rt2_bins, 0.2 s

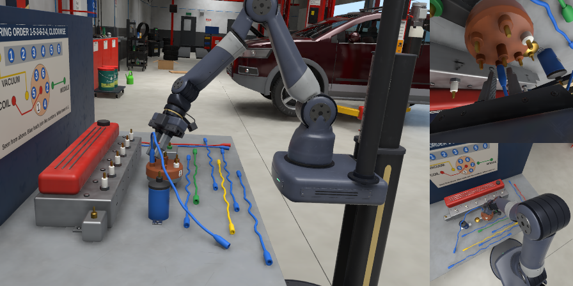R 562 82 930, 38 45 -81, -77 64 0, 23. Base. Camera 457 1227 1293, -6 -96 -27, -100 5 6

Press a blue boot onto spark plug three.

0 125 125 134 128 128 128 201 128 128 128
